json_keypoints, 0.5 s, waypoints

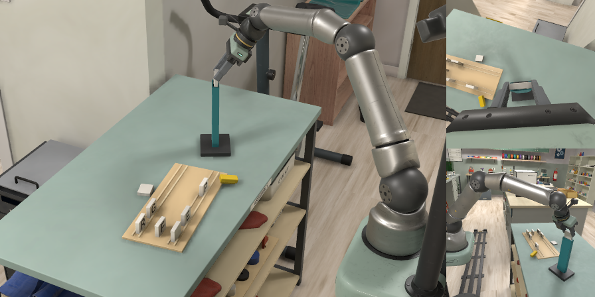R 676 -267 270, 52 26 -82, 45 -89 1, 44. Base. Camera -132 1418 1192, 36 -76 -54, -90 -43 1
{"arm": {"points": [613.9, -297.9, 368.0, 661.6, -238.7, 269.8, 690.5, -295.7, 270.3]}, "base": [0.0, 0.0, 0.000]}

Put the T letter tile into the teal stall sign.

{"arm": {"points": [613.5, -298.4, 354.6, 662.5, -242.0, 256.4, 688.8, -293.6, 256.9]}, "base": [0.0, 0.1, 0.000]}
